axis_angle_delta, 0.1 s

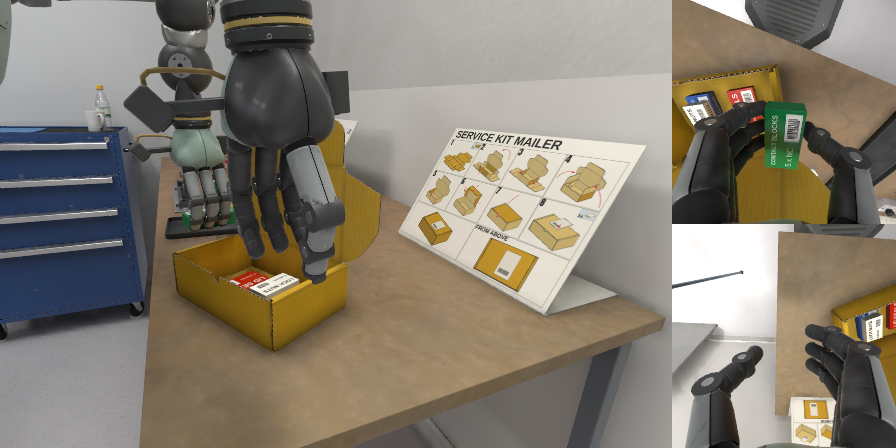R 371 -344 199, 11 1 -99, -5 100 0, 49, tips 0 -34 145, 23 32 146, 0 33 147, -23 33 147. L 353 28 125, 2 1 -100, -18 98 1, 36, tips 0 27 144, 23 -26 146, 0 -26 146, -23 -26 147. Base. Camera 264 -607 310, 46 83 -31, 88 -47 3

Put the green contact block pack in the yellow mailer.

right position: 0.0 -0.1 -0.1; gripper: 4.9; thumb: 0.0 0.0 0.0; index: 0.0 -0.1 0.0; middle: 0.0 0.0 0.0; ring: 0.0 0.0 0.0
left position: 1.9 -5.1 -0.9; rotation: -0.05 0.15 0.99 10.0; gripper: 2.1; thumb: 0.0 -2.9 -1.3; index: 0.0 1.8 -0.5; middle: 0.0 1.7 -0.5; ring: 0.0 1.8 -0.5
base: 0.0 0.0 0.0
